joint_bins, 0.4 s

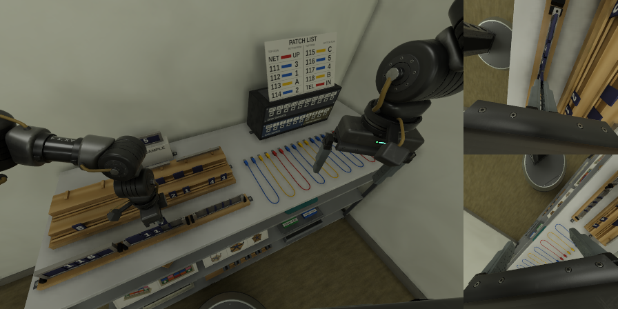R joints 142 43 -112 141 -69 34 -155, 350 -263 405, 0 0 -100, 30 95 0, 110. L joints 90 32 -113 123 -71 -13 109, 405 220 120, 0 0 -100, 94 34 0, 4. Torso joints 895. Camera 130 -5 710, 68 -4 -73, -6 -100 0

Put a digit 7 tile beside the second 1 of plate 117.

128 128 128 128 128 128 128 255 125 128 127 125 129 125 125 0 128
